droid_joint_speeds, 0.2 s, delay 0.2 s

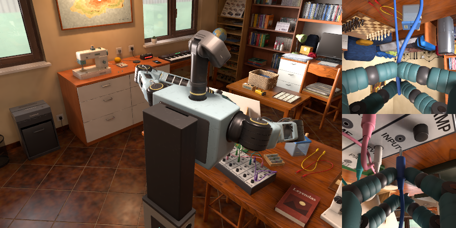R joints 75 15 -116 99 22 -42 -13, 452 92 878, 47 48 -74, -71 71 1, 5, tips 19 -8 131, 19 13 131, -19 5 130, -19 -5 130. L joints 99 68 -107 138 -137 32 141, 467 75 1127, 61 -61 -50, 71 71 0, 0, tips 19 4 109, 19 -7 110, -19 -6 129, -19 7 129. Torso joints 781. Base. Camera -648 -511 1730, 65 60 -47, 68 -73 0

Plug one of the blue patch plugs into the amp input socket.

[0.01, -0.01, 0.00, 0.00, 0.01, -0.01, 0.00, 1.00, 0.000, 0.000, 0.000, 0.000, 0.000, 0.000, 0.000, 0.000, 0.000, 0.000, 0.000, 0.000, 0.02, 0.00, 0.00, 0.00, 0.03, 0.00, -0.01, 1.00, 0.000, 0.000, 0.000, 0.000, 0.000, 0.000, 0.000, 0.000, 0.000, 0.000, 0.000, 0.000, -0.005, 0.000, 0.000, 0.00]
